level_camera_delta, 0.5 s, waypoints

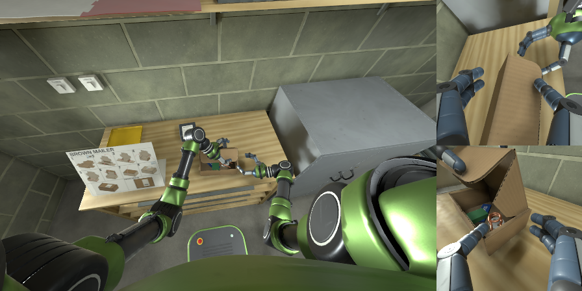R 150 816 418, -71 30 64, 62 -17 77, 70, tips 0 -44 145, 12 44 146, -12 42 147. L 52 721 435, 64 65 40, 19 37 -91, 85, tips 0 52 145, 12 -50 147, -12 -50 147. Base. Head -9 57. Camera 925, 0 84 55, 100 0 0

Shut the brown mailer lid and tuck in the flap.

R508520514493503500499t500500500i500500500 L500501501500500500499t500500500i500500500m500501500 B500500501 E500500
